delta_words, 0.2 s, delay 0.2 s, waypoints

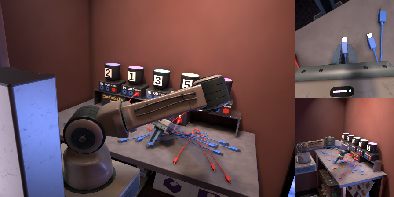R 47 480 855, -44 82 -37, -64 0 77, 15. Base. Camera 502, 2 30 95, 100 -6 0

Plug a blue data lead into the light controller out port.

R left 11 up 34 away 17 cw 1 close 15 B500500500
